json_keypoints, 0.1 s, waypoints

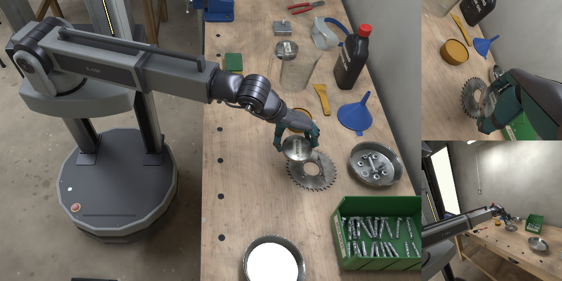R 309 720 109, 32 15 -94, -29 96 6, 75, tips 15 4 122, 21 92 122, 4 95 123, -12 89 120, -28 90 104. Camera 822 485 869, -57 0 -82, 0 100 0
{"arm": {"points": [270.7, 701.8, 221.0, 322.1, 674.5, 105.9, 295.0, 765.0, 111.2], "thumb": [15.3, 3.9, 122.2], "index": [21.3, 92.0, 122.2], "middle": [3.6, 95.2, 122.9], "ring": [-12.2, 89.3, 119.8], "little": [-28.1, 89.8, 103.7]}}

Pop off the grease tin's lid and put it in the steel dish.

{"arm": {"points": [294.9, 694.5, 222.9, 345.2, 672.9, 108.7, 324.2, 750.8, 113.3], "thumb": [14.7, 18.4, 121.4], "index": [21.1, 87.9, 122.8], "middle": [4.0, 84.6, 122.8], "ring": [-12.2, 89.5, 119.8], "little": [-28.2, 90.4, 103.8]}}
